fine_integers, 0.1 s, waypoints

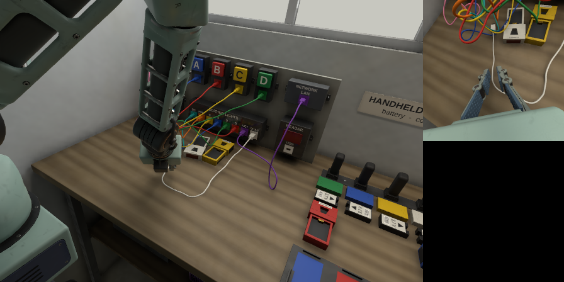R 444 13 849, 51 37 -78, 59 -80 0, 20. Base. Camera -10 -394 1307, 75 42 -52, 53 -84 8
44376,1250,84857,-26448,-8746,-9326,2027,0,0,0

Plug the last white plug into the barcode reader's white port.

50648,3900,84924,-26332,-7749,-10405,2028,12,4,0
